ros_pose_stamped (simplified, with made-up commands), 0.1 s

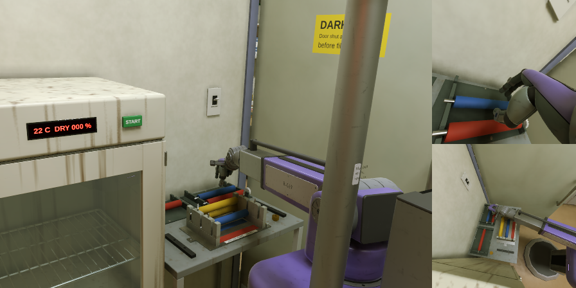R 850 -137 96, 31 -1 -95, 90 -32 30, 37, tips 15 22 122, 24 73 123, 6 74 123, -8 31 78, -18 32 70. Base. Camera -418 602 652, 84 -47 -26, -48 -88 5
pose: {position: {x: 0.8500, y: -0.1369, z: 0.0962}, orientation: {x: 0.803, y: 0.576, z: 0.122, w: 0.097}}
gripper: {position: 0.0366}
thumb: {thumb_x: 0.0151, thumb_y: 0.0218, thumb_z: 0.1218}
index: {index_x: 0.0241, index_y: 0.0733, index_z: 0.1232}
middle: {middle_x: 0.0061, middle_y: 0.0735, middle_z: 0.1228}
ring: {ring_x: -0.0083, ring_y: 0.0314, ring_z: 0.0780}
little: {little_x: -0.0182, little_y: 0.0323, little_z: 0.0701}
base: {forward: 0.0000, left: 0.0000, turn_left: 0.000}

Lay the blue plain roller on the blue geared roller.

pose: {position: {x: 0.8676, y: -0.1445, z: 0.0929}, orientation: {x: 0.744, y: 0.655, z: 0.099, w: 0.088}}
thumb: {thumb_x: 0.0149, thumb_y: 0.0216, thumb_z: 0.1218}
middle: {middle_x: 0.0061, middle_y: 0.0742, middle_z: 0.1230}
ring: {ring_x: -0.0083, ring_y: 0.0314, ring_z: 0.0775}
little: {little_x: -0.0178, little_y: 0.0325, little_z: 0.0706}
base: {forward: -0.0002, left: 0.0000, turn_left: 0.000}
